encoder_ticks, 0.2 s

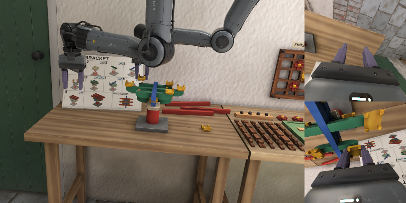R joints 15 -6 -46 82 -47 -98 127, 377 71 221, 17 -12 -98, 57 82 0, 36. L joints -6 -5 30 107 -8 -98 -52, 348 406 212, 0 0 -100, 50 87 0, 49. Torso joints 774. Base. Camera -670 707 508, 79 -53 -32, -54 -84 7
2218,1975,1530,2984,1509,936,3497,36,1976,1992,2388,3260,1959,929,1455,49,774,0,0,2048

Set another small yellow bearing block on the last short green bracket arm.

2219,1979,1526,2981,1510,943,3498,0,1976,1992,2388,3260,1959,928,1454,49,774,0,0,2048
